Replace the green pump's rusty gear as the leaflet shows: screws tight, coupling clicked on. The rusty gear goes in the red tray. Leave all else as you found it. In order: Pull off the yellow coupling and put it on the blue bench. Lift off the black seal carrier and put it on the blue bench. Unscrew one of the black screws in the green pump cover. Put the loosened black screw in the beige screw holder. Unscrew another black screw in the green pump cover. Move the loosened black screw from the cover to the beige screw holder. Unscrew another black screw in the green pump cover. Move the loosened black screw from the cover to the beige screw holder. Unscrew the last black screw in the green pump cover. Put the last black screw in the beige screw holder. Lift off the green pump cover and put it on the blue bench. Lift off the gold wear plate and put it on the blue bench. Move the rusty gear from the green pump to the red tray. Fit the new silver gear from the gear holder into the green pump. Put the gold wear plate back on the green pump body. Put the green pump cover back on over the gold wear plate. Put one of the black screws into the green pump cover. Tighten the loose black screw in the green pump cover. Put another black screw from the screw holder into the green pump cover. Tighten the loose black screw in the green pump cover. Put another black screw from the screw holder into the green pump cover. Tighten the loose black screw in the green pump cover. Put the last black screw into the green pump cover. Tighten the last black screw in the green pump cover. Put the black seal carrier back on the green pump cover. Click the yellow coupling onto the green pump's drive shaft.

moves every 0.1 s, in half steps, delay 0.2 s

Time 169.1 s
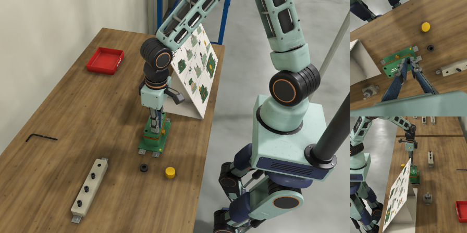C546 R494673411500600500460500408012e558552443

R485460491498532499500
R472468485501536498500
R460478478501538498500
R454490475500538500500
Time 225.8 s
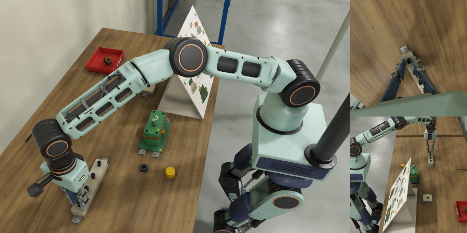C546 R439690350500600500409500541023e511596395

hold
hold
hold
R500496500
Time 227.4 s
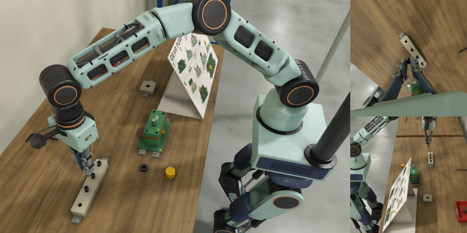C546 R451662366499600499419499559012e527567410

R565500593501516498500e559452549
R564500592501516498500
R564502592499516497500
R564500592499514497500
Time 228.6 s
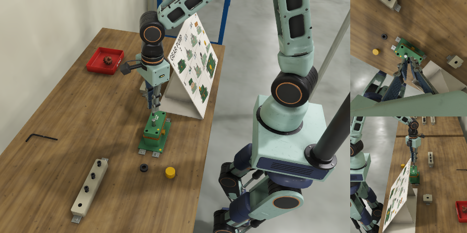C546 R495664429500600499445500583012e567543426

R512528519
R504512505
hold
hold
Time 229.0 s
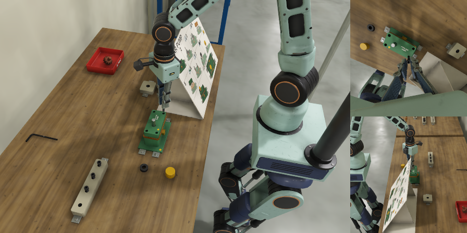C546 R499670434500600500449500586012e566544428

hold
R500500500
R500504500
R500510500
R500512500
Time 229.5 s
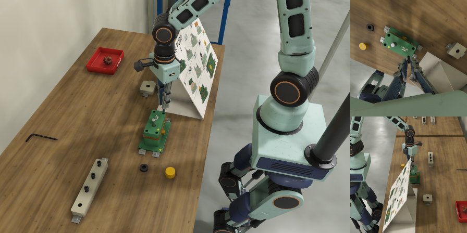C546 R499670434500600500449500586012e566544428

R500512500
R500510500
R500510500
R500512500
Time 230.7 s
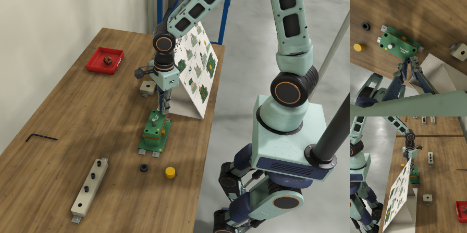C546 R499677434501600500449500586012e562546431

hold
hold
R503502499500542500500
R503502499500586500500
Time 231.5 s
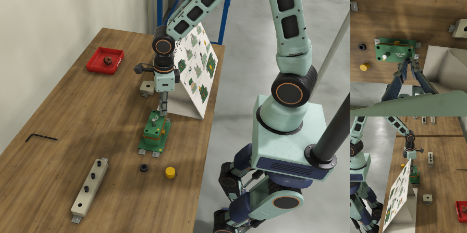C546 R498679434500600500516500599012e560546427

R503502499498600499500
R504502500497602501500
R504502500500602500500e499498490
R504502500500600500500
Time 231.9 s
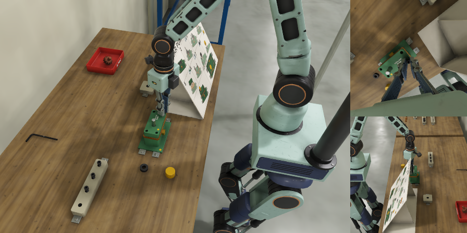C546 R498679434500600500574500567012e559546423

R504502500498600499500
R504504500498602499500
R504504500500600500500
R504504500500600500500
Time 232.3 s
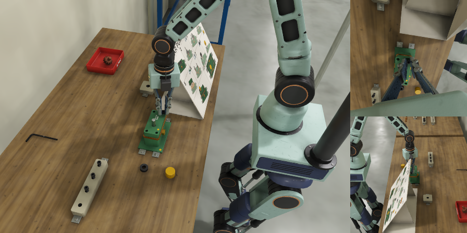C546 R498679434500600500600500497012e558545420

R504504500498600499500
R504504500498602499500
R504504500498602499500
R504504500499596497500
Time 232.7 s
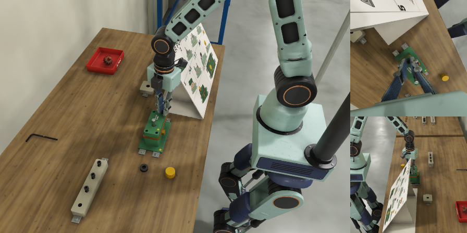C546 R498679434499600500564500423012e558545416

R504504500499560497500
hold
hold
hold
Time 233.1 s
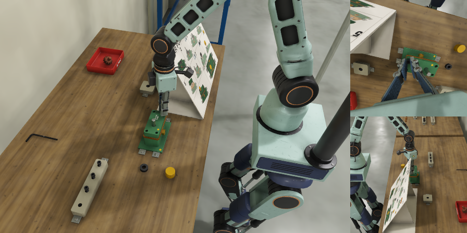C546 R498679434499600500523500403012e557546414

R500500500500500500500
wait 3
R500500500500500500510
R500500500500500500507
hold
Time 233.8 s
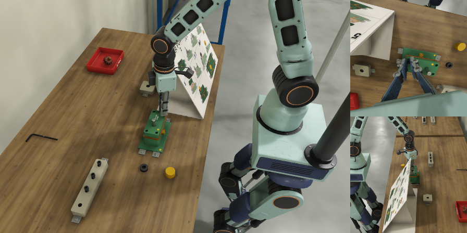C546 R498679434499600500523500403013e557546414

hold
R500500500500484500500
R502500501501442498500
R504500500501408498500
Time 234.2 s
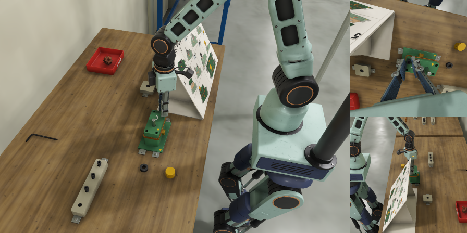C546 R498679434499600500528500404019e557546414

R502498501500396500500
R500498500500396500500
R498496499500396500500
R498496499500394500500
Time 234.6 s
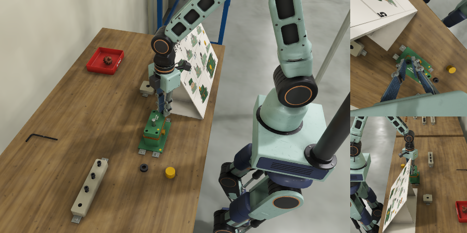C546 R499678434500600500580500440019e558545417

R500498500500394500500
R500500500500394500500
R500500500500394500500
R500500500500396500500
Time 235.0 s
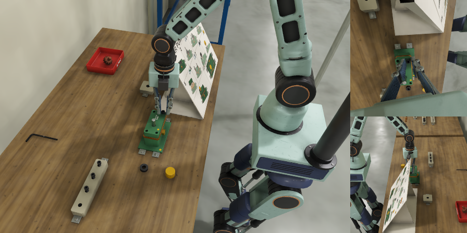C546 R499678434500600500597500526019e559545421

R500500500500396500500
R500500500500394500500
R500500500502394501500
R500502500502396501500
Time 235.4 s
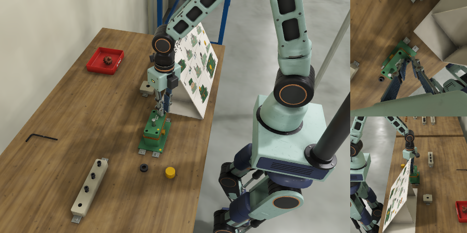C546 R499678434500600500548500588019e560545424

R500500500501396498500
R500500500501396498500e502504527
R500500500500394500500
R500500500500394500500
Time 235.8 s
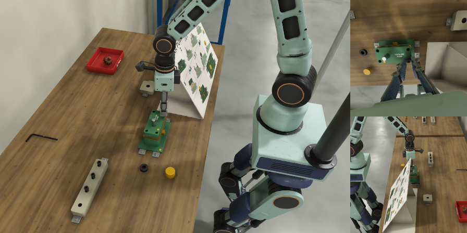C546 R499678434500600500480500598019e561546429

R500500500500394500500
R500500500500412500500
R500500500500452500500
hold
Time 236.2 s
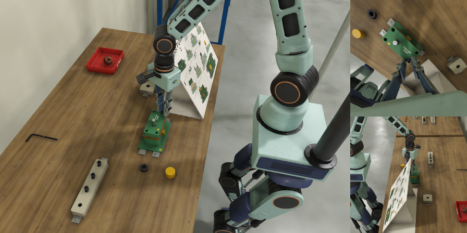C546 R499678434500600500417500555019e562547434

hold
hold
R500500500500500500481
hold
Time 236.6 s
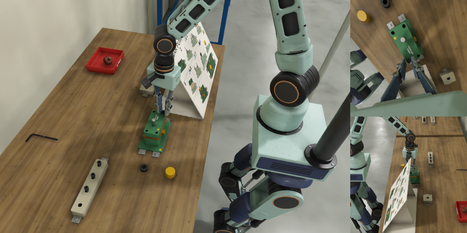C546 R499678434500600500410500544019e562547434

hold
hold
hold
hold
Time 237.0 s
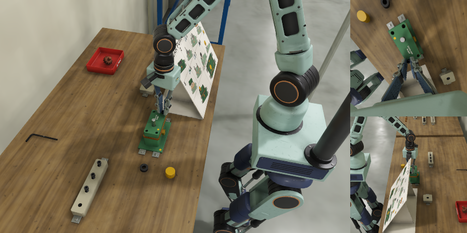C546 R498678434500600500410500543012e562547434

R503500499500518500500
R503500499500558500500
R503500499500590500500
R503500499498604499500
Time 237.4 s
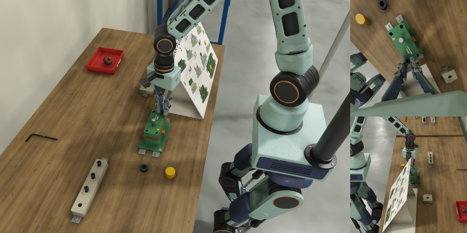C546 R498678434500600500426500567012e562546433

R503500499498606499500
R503500499500604500500
R503502499498606499500
R503500499498606499500
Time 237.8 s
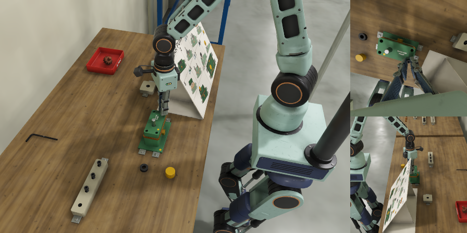C546 R498678434499600500496500600012e561546428

R503500499498604499500
R503502499498606499500
R503502499498606499500
R503500499498604499500
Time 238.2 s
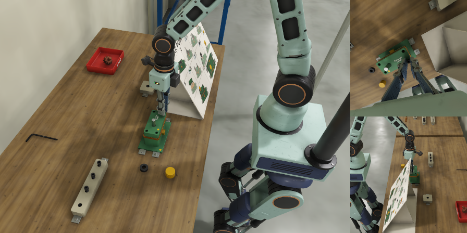C546 R498678434500600500569500573012e560545423

R503500499498606499500
R503502499500604500500e497500489
R503502499500604500500
R503502499498606499500
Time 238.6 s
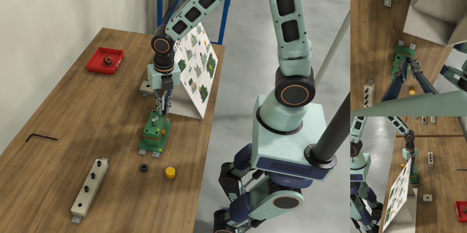C546 R498678434500600500600500501012e559545420

R503502499498604499500
R503502499500606500500
R503502499500608500500
R503502499500606500500
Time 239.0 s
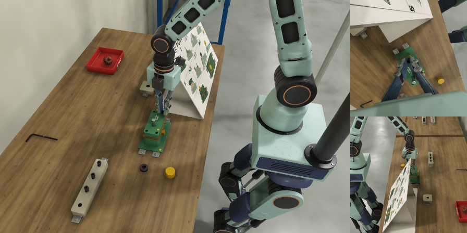C546 R498678434500600500571500429012e558545416

R503502499500588500500
R503502499500548500500
hold
hold
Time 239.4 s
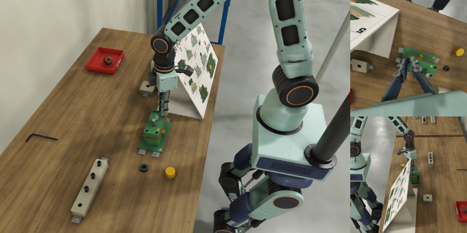C546 R498678434499600500528500404012e557545413

R503502499498500499510
R503502499498500499507
R503502499501500498500
hold
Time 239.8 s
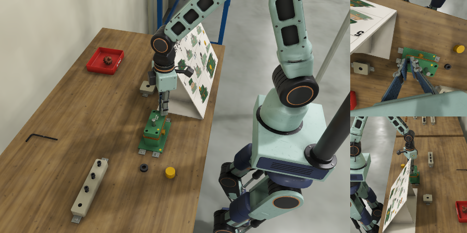C546 R499678434500600499528499404019e557546413

R499498502500498500500
R499498502500464500500
R500500500500422500500
R500502500500400500500
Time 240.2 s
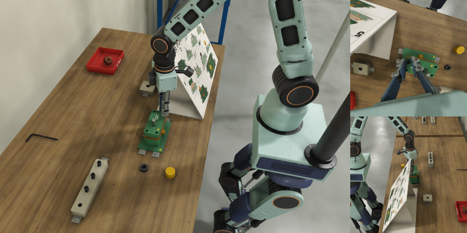C546 R499678434500600500538500407019e557546414

R500500500500396500500
R498500499500396500500
R498500499500394500500
R499500502500396500500
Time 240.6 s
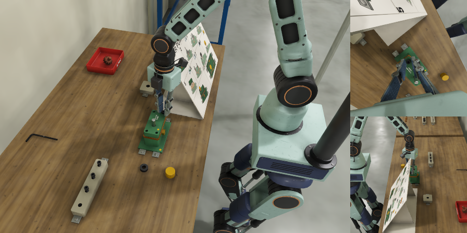C546 R499678434500600500595500470019e558545417

R500500500500396500500
R500500500500398500500
R500500500500396500500
R500500500500396500500e506500525
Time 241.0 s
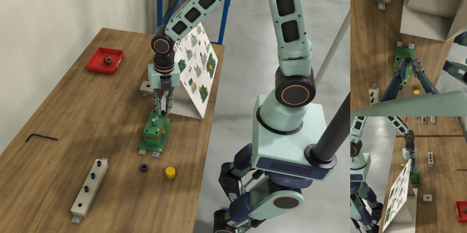C546 R499678434500600500592500538019e559545421

R500500500500396500500
R500500500500398500500
R500500500502396501500
R500500500502394501500
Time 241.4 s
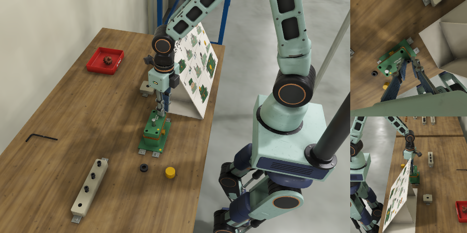C546 R498678434500600500528500596019e560546426

R500500500500396500500
R500500500500396500500
R500500500500396500500
R500500500501398498500
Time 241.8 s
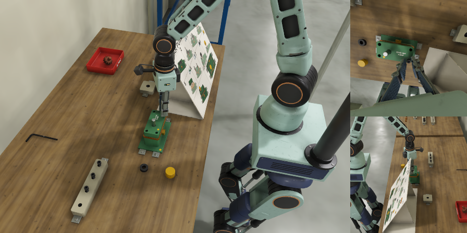C546 R499678434500600500451500587019e561546430

R500500500502398501500
R500500500500432500500
R500500500500474500500
R498500499
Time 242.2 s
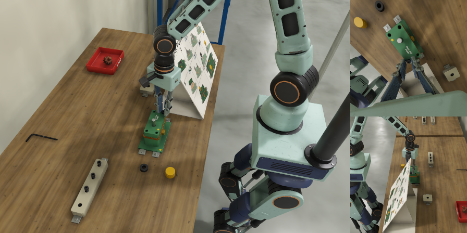C546 R499678434500600500410500544019e562547434

hold
R501500498500502500481
R500500500
hold
